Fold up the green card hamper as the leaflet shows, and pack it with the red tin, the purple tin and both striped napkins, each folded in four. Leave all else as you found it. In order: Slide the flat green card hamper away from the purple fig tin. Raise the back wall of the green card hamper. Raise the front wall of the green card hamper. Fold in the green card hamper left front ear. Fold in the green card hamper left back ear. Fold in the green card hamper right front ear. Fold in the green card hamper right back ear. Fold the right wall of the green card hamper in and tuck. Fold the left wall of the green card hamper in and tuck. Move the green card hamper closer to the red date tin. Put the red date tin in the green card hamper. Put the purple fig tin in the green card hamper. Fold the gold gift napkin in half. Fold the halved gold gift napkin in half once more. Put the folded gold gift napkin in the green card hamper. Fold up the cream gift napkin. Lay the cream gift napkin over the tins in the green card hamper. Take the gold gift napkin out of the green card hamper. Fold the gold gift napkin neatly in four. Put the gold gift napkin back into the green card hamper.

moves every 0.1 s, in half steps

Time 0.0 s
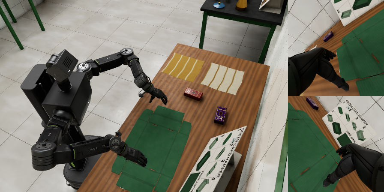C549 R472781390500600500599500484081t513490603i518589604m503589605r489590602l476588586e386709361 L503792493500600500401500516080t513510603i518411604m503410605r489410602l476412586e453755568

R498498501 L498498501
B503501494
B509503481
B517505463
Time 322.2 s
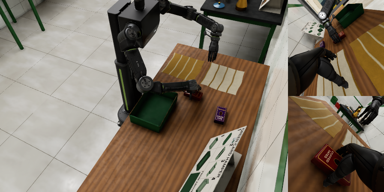C549 R565811526500600500549500587081t512490603i518589604m504590606r490590602l477588586e484751496 L602784592500600500528500596077t513506605i518416606m504416606r489415602l477416588e569742675

hold
R498500501
hold
Rt500507501i500497501m500497500r500497500l500498501
Rt500509501i500495501m500495500r500495500l500497502
Rt500508501i500495501r500495500
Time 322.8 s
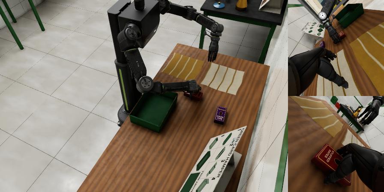C549 R565811526500600500549500587078t513496604i518585606m504587606r490587602l477586587e484752496 L602784592500600500528500596077t513506605i518416606m504416606r489415602l477416588e569742675

Rt500506500i500498500m500496500r500495500
Rt500505500i500502499m500496500r500495500l500497502
Rt500505500i500507498m500496500r500495500l500496502
Rt500506500m500496500r500495500
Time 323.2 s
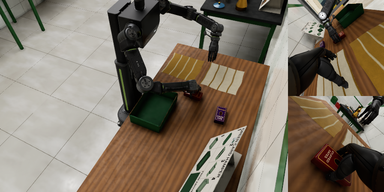C549 R565811526500600500549500587067t513502604i517581607m504582606r490581602l477583588e484752496 L602784592500600500528500596077t513506605i518416606m504416606r489415602l477416588e569742675

Rt500501500m500496500r500495500l500497501
Rm500495500r500495500l500497501
Rm500495500r500495500
Rm500495500r500495500l500495502
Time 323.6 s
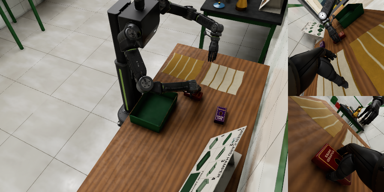C549 R565811526500600500549500587065t513503604i518586605m504576606r490575602l477579590e484752496 L602784592500600500528500596077t513506605i518416606m504416606r489415602l477416588e569742675

Rm499495500r499500500l500490502
Rm499495500r500501500
Rt500502500i500501500m500500499l500498500
Rt500517500i500494502m500498500l500507499
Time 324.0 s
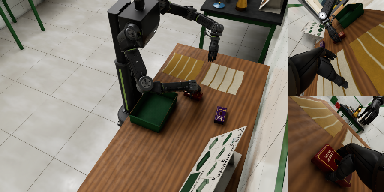C549 R565811526500600500549500587065t513502604i518586605m503572605r489575602l477571592e484752496 L602784592500600500528500596077t513506605i518416606m504416606r489415602l477416588e569742675

Rt501532496i500485503m501494499r500498500
Rt502538492i499480503m500488498r500497500l500503500
Rm500485497r500494500
Rt502535491m500483497r500493500
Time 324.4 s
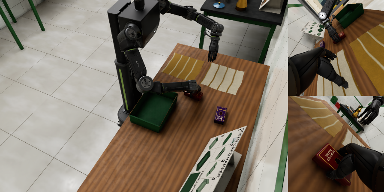C549 R564811526500600500549500587056t513508605i517579607m503574605r489574602l477577591e484751496 L602784592500600500528500596077t513506605i518416606m504416606r489415602l477416588e569742675

R498498501t502536490l500496501
R498490501i500486501
R498480501
R498468501l500501500
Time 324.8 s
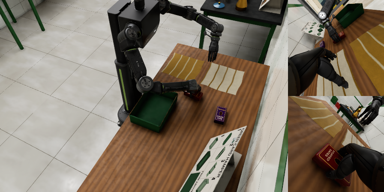C549 R565810526500600500549500587055t514507605i517576607m502573605r489573602l477573592e484751496 L602784592500600500528500596077t513506605i518416606m504416606r489415602l477416588e569742675

R498460501
R497454499t500537490i501490500l500499500
R498454501
R498456501
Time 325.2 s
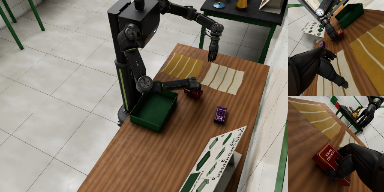C549 R564804526500600500549500587054t514508605i517576607m502574605r489573602l477574592e483749494 L602784592500600500528500596077t513506605i518416606m504416606r489415602l477416588e569742675

R498462501t499536490i500491501m501484497r501494500l500501500
R498468501e503484490
R498474501
R498482501l500498501
